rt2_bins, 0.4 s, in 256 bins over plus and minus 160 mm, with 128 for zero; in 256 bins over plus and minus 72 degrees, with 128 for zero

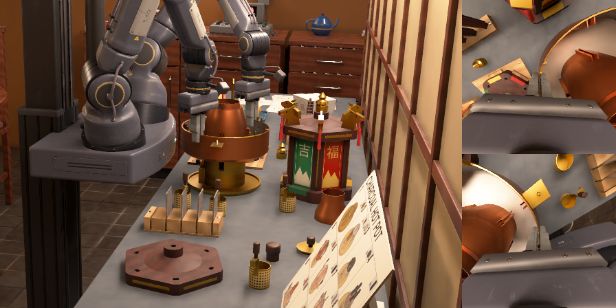R 262 -60 161, 1 -1 -100, -51 -86 0, 4. L 384 142 162, 1 -1 -100, -51 -86 0, 4. Base. Camera 560 -1842 651, -11 95 -28, 99 13 4

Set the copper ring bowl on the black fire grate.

0 128 129 123 128 128 128 255 128 129 122 128 128 128 255 128 128 128
